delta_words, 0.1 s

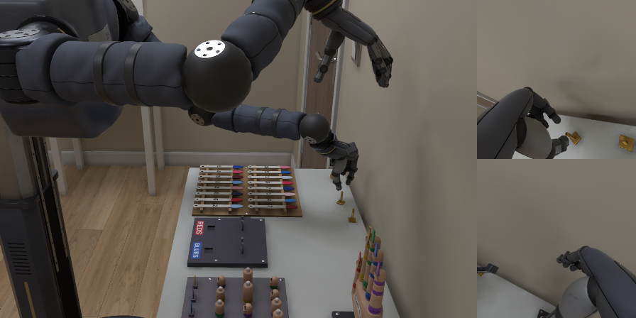R 213 274 889, 0 100 0, 100 0 -6, 96, tips 15 -12 123, 21 106 124, 4 106 125, -13 107 122, -28 104 102. L 286 641 1129, 6 100 4, -77 7 -63, 11, tips 15 -29 124, 16 -65 125, 6 -44 74, -10 -40 66, -21 -39 59. Camera 699, 0 45 89, 100 0 0

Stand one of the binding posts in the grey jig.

R right 0 tipaway 0 L left 2 down 15 tipaway 0 close 1t500500500i500500500m500500500r500500501l500500500
